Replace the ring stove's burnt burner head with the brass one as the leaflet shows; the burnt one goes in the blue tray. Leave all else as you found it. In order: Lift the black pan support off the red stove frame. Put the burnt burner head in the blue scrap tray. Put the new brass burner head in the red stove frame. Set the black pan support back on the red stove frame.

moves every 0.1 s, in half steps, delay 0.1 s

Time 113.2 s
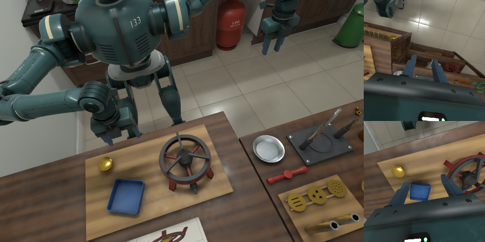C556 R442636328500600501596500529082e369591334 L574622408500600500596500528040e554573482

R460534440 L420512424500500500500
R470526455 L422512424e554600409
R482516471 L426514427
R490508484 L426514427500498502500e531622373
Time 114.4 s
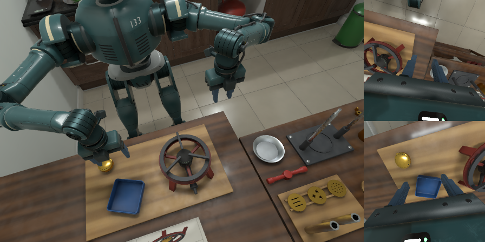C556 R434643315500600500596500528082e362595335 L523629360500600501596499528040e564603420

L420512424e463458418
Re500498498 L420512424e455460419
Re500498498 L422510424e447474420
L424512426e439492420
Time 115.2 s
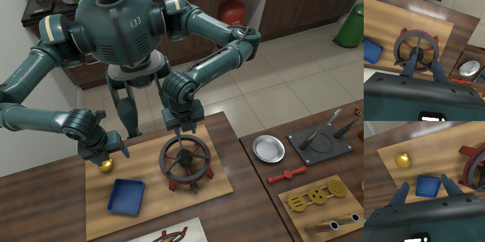C556 R434643315500600500596500528082e362596335 L492635330500600501596499528040e543593386

L488530486
L497522495
hold
hold
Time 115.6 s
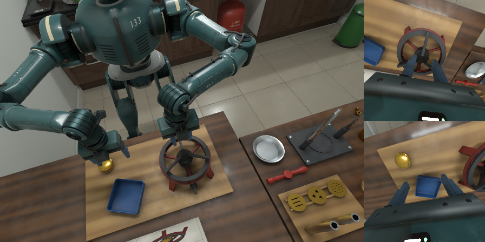C556 R434643315500600500596500528082e362596335 L489640327500600500596500528040e539596383

hold
L498512502500498500488
L496524501
L496536501
L494542501
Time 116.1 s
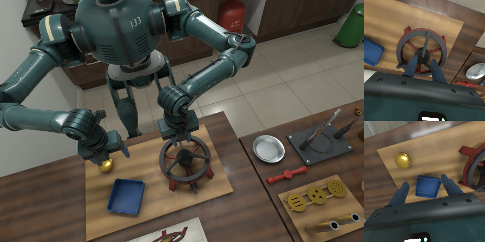C556 R434643315500600500596500528082e362596335 L489642327500600500596500529030e539597383

L496542499
L498536500
L500528500
L500524500
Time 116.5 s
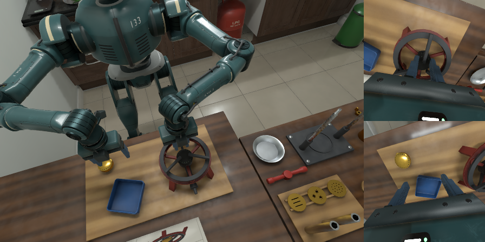C556 R434643315500600500596500528082e362596335 L488650327500600500596500529028e539601383

hold
L502504500
hold
L500500500500500500472
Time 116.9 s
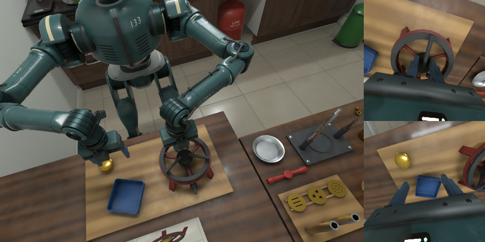C556 R434643315500600500596500528082e362596335 L488654327500600500596500529028e539603383

hold
hold
hold
hold
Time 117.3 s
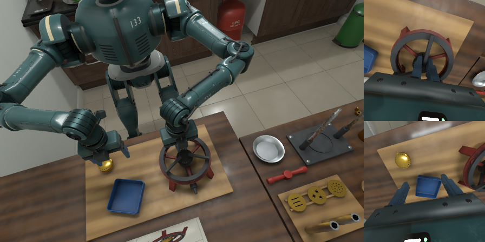C556 R434643315500600500596500528082e362596335 L488654327500600500596500529008e539603383

hold
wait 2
L500490500e502484500
L500476502e500480498
L500454500
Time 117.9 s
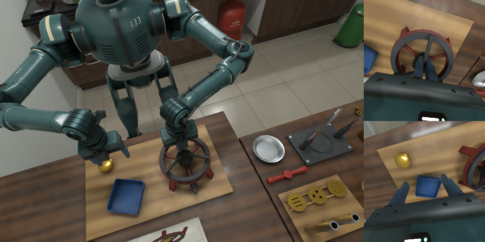C556 R434643315500600500596500528082e362596335 L488653328500600501596500529008e539602383

R502498502 L504444503
R516500502 L517450511
R536500503 L535464523
R568502506 L557480539498500500500
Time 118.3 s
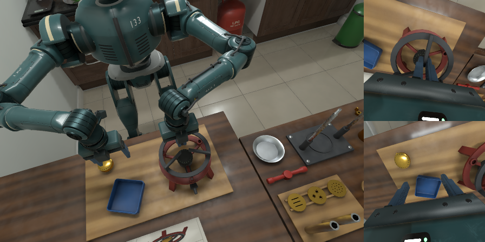C556 R435643315500600501596500528082e363595335 L489644329500600501596500529008e540598384

R592502509 L573492551
R605502511498498500500 L584500559
R608500510 L590500562
R610500508 L590498564e556496587
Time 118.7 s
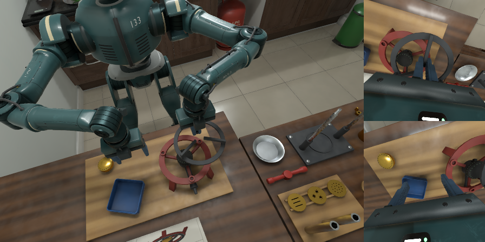C556 R453643317500600501596500529082e379595333 L504643338500600500596500529008e552598396

R610502510 L590498564e550492590
R608502510e610490524 L584498559e540496587
R600502508 L575498553e532498584
R584502506 L555498538
